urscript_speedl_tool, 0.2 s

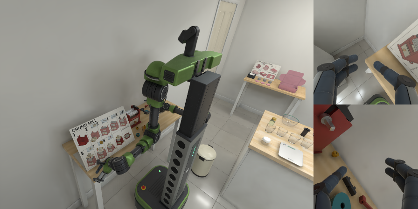R -27 871 1336, -88 -2 48, 25 -88 41, 81, tips 0 -50 146, 12 49 146, -12 49 147. L -266 935 603, -63 77 -12, -19 0 98, 32, tips 0 25 145, 12 -24 146, -12 -24 147. Base. Camera 981, 6 53 84, 99 -11 0

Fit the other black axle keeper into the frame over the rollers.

speedl(in_tool([-0.053, -0.025, 0.000, -0.06, -0.38, 0.58]), a=5) # right
rq_move(90) # right
set_thumb([0.000, 0.000, 0.000]) # right
set_index([0.000, 0.000, 0.000]) # right
set_middle([0.000, 0.000, 0.000]) # right
speedl(in_tool([0.000, 0.000, 0.000, 0.00, 0.00, 0.00]), a=5) # left
rq_move(190) # left
set_thumb([0.000, 0.000, 0.000]) # left
set_index([0.000, 0.000, 0.000]) # left
set_middle([0.000, 0.000, 0.000]) # left
set_base([0.000, 0.000, 0.00])
